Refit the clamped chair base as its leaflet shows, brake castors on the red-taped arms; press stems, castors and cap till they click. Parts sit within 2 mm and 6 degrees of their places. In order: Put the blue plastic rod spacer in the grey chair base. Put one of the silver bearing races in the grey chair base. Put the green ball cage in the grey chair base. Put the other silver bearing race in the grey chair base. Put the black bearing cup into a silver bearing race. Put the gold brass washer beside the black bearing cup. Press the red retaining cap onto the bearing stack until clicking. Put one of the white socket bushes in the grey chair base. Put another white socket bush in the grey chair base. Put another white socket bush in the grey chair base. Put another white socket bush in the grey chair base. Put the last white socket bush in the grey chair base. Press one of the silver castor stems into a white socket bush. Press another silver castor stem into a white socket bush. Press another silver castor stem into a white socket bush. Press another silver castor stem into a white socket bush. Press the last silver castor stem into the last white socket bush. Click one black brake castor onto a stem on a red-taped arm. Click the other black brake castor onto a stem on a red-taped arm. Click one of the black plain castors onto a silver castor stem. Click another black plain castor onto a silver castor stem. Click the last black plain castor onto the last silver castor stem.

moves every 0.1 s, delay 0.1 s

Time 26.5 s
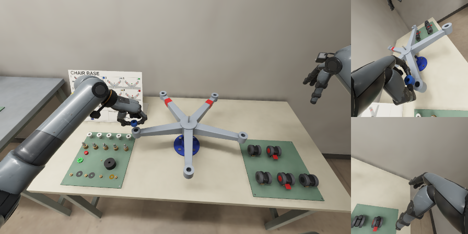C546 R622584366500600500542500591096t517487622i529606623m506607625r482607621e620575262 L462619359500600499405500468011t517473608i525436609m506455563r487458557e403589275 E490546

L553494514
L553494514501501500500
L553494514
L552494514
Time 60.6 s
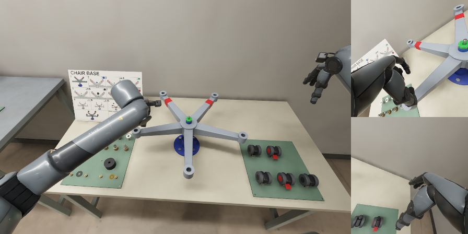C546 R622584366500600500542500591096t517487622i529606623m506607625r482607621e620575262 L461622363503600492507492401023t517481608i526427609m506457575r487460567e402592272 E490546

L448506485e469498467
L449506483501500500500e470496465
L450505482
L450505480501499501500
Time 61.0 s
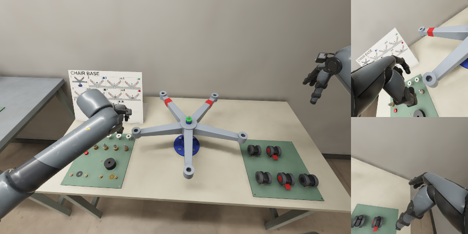C546 R622584366500600500542500591096t517487622i529606623m506607625r482607621e620575262 L438624356503600494507494400023t517481608i526427609m506457575r487460567e389590257 E490546

L451505478
L451506477
L452507476501500500500
L454510475
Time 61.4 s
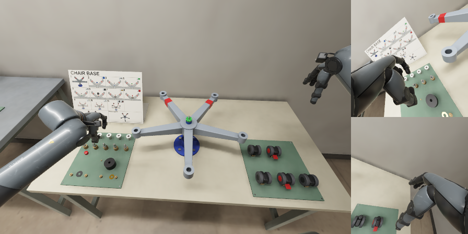C546 R622584366500600500542500591096t517487622i529606623m506607625r482607621e620575262 L417626346502600495508495400023t517481608i526427609m506457575r487460567e380585240 E490546

L455515475501499501500
L458522477501499501500
L462530479
R501500500 L468537482501500501500
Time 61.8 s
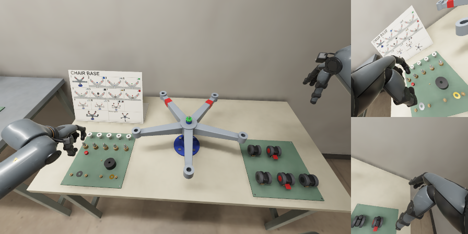C546 R622584366500600500542500591096t517487622i529606623m506607625r482607621e620575262 L398634336501600497509497400023t517481608i526427609m506457575r487460567e376581224 E490546

L474544486
R499500500 L480548489501499501500
L487549492
L493546495501500500500
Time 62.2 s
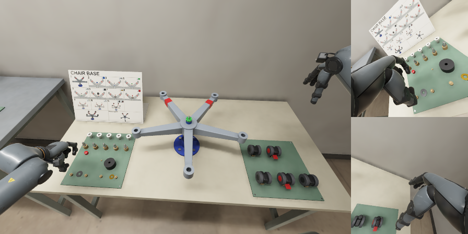C546 R622584366500600500542500591096t517487622i529606623m506607625r482607621e620575262 L387653330500600499509498400023t517481608i526427609m506457575r487460567e379587219 E490546

L497538498502500500500
L499529499
L500520499
L501512500e502504503
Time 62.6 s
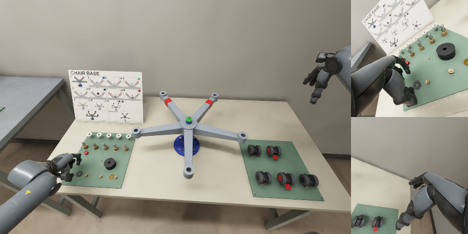C546 R622584366500600500542500591096t517487622i529606623m506607625r482607621e620575262 L386669329501600500509500400023t517481608i526427609m506457575r487460567e383593220 E490546

hold
hold
hold
hold
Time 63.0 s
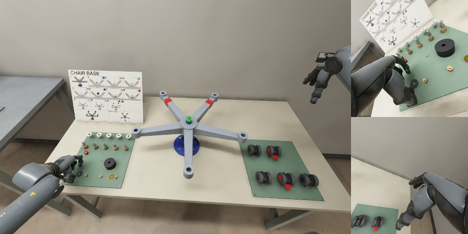C546 R622584366500600500542500591096t517487622i529606623m506607625r482607621e620575262 L386670329500600500509500400023t517481608i526427609m506457575r487460567e383593220 E490546

hold
L498504500
L497509501
L498512501
L500513500500500501500
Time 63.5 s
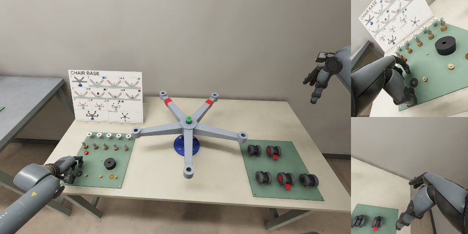C546 R622584366500600500542500591096t517487622i529606623m506607625r482607621e620575262 L385674330500600500509500400023t517481608i526427609m506457575r487460567e384595221 E490546

L500511500
L500507500
L500504500
hold
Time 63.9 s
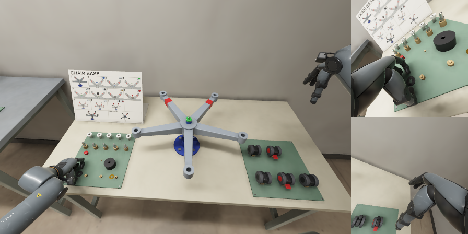C546 R622584366500600500542500591096t517487622i529606623m506607625r482607621e619575262 L385677330499600500509500400022t517481607i526427609m506457575r487460567e385597222 E490546

hold
R500500501 Lt501497500i500503500
R501500500 L501502500t500495500i499505500
R500500500
Li500504500
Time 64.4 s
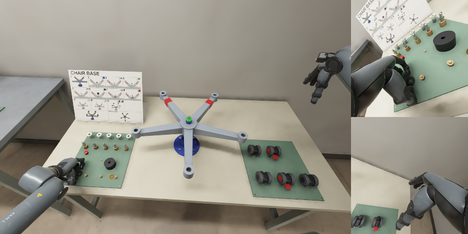C546 R622584366500600500542500591096t517487622i529606623m506607625r482607621e619575262 L385677330499600500509500400017t517477607i526431608m506457575r487460567e386597222 E490546

Li499504500
Li499504500
R499500501 L499502499t500498500i499504500
Lt500496501i499504501
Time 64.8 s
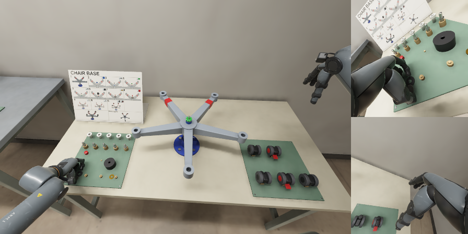C546 R622584366500600500542500591096t517487622i529606623m506607625r482607621e619575262 L385677330499600500509500400013t517476607i526436608m506457575r487460567e385597222 E490546

Li499504501
Lt500496501i499504501
Lt501500500i500501500
Lt501498499i500503498m500500498r500500499
Lt501497498m500500497r500500497
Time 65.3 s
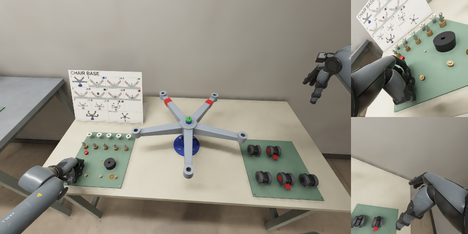C546 R622584366500600500542500591096t517487622i529606623m506607625r482607621e619575262 L385677330499600501509501400010t517474608i525438609m506457575r487460566e385597222 E490546

L499502499t501496499i500505498
L499500499t500496499m500500497r500500497
L500495499m500500497r500500497
L500489500
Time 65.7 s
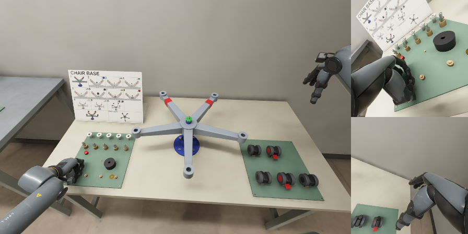C546 R622584366500600500542500591096t517487622i529606623m506607625r482607621e619575262 L385676330499600500509500400010t517473608i525437610m506456571r487460563e385596222 E490546

L500481500m500500497r500500497
L501475500
L504466501m500500497r500499498
L508458503
